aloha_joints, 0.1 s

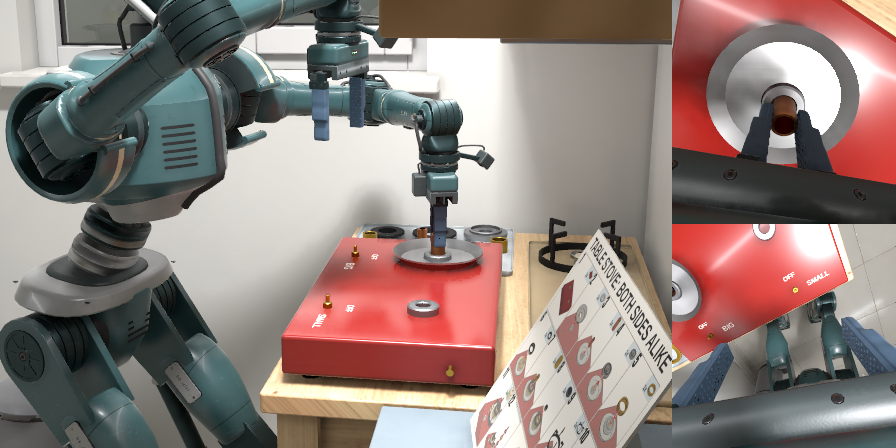R joints 122 11 -87 94 -58 96 -94, 351 26 350, 0 0 -100, 0 -100 0, 110. L joints 72 65 -73 114 -97 93 -104, 409 298 115, 0 0 -100, 49 -87 0, 23. Torso joints 326. Base. Camera 986 -1323 602, -42 87 -26, 90 43 -1
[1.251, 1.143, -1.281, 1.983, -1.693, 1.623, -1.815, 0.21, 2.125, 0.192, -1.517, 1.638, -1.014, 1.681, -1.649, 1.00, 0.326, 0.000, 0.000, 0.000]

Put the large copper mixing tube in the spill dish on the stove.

[1.227, 1.140, -1.294, 1.974, -1.712, 1.596, -1.821, 0.12, 2.123, 0.190, -1.518, 1.633, -1.015, 1.682, -1.651, 1.00, 0.326, 0.000, 0.000, 0.000]
